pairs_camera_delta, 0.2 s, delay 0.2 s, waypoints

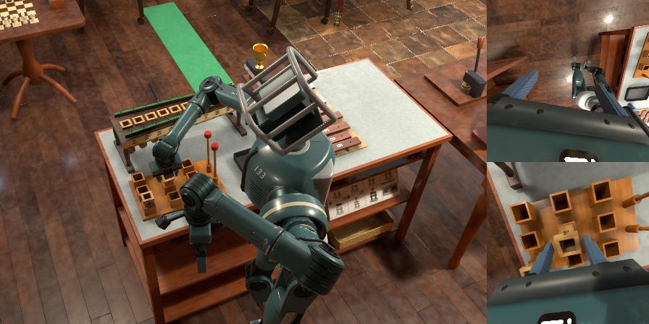R -284 51 1986, -7 42 91, 93 -31 21, 56. L -102 208 1288, -2 70 71, -9 -71 70, 110. Base. Camera 1577, 2 -70 -71

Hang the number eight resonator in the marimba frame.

R: position x=+1 y=+0 z=+0 rotation rx=+0.7 ry=-0.2 rz=+0.1 grip=-25 | L: position x=+0 y=+0 z=+0 | base forward=+1 left=+0 turn_left=+0.0
